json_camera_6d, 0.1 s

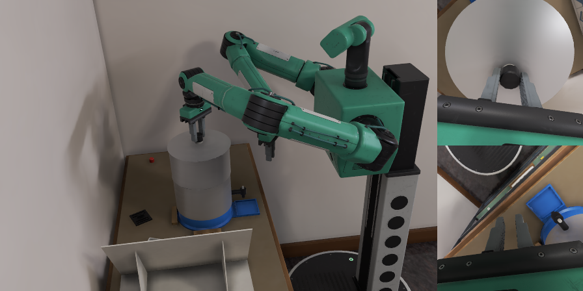R 195 40 1757, 6 86 51, -46 48 -75, 18. L -71 -34 1616, 6 86 50, -62 43 -66, 31. Base. Camera 1150, -6 -86 -51
{"right": {"position": [0.195, 0.040, 1.757], "rotation": [0.883, 0.188, -0.430, -0.465, 0.476, -0.746], "gripper": 0.018}, "left": {"position": [-0.071, -0.034, 1.616], "rotation": [0.780, 0.270, -0.565, -0.623, 0.426, -0.656], "gripper": 0.031}, "base": [0.000, 0.000, 0.000]}

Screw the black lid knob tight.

{"right": {"position": [0.195, 0.040, 1.757], "rotation": [0.883, 0.188, -0.430, -0.465, 0.476, -0.747], "gripper": 0.018}, "left": {"position": [-0.071, -0.031, 1.618], "rotation": [0.380, 0.447, -0.810, -0.922, 0.247, -0.297], "gripper": 0.000}, "base": [0.000, 0.000, 0.000]}
